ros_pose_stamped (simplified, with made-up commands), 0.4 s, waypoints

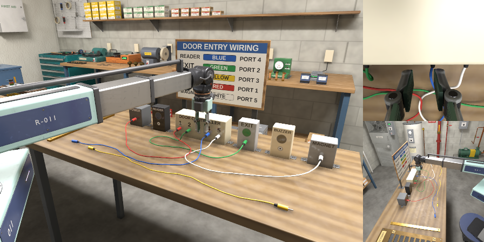R 766 353 937, 0 0 -100, 65 -76 0, 26. Base. Camera 323 -562 1345, 34 88 -35, 93 -36 -1
pose: {position: {x: 0.7660, y: 0.3532, z: 0.9372}, orientation: {x: -0.938, y: -0.348, z: -0.001, w: 0.000}}
gripper: {position: 0.0258}
base: {forward: 0.0000, left: 0.0000, turn_left: 0.000}

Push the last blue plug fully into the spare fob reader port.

pose: {position: {x: 0.6107, y: 0.4225, z: 0.9423}, orientation: {x: -0.818, y: -0.576, z: 0.000, w: 0.002}}
